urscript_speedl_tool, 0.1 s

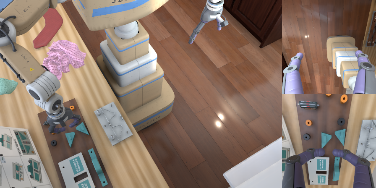R -302 958 400, 1 100 1, 89 -1 45, 16, tips 0 -17 130, 0 16 131. L 263 807 759, 0 100 0, -87 0 -50, 126, tips 0 75 146, 0 -74 147. Base. Camera 1778, -1 86 50, 100 1 0

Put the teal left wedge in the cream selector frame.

speedl(in_tool([-0.004, -0.038, 0.100, 0.00, 0.00, 0.00]), a=5) # right
rq_move(222) # right
set_thumb([0.000, 0.000, 0.000]) # right
set_index([0.000, 0.000, 0.000]) # right
speedl(in_tool([0.000, 0.000, 0.000, 0.00, 0.00, 0.00]), a=5) # left
rq_move(0) # left
set_thumb([0.000, 0.000, 0.000]) # left
set_index([0.000, 0.000, 0.000]) # left
set_base([0.000, 0.000, 0.00])
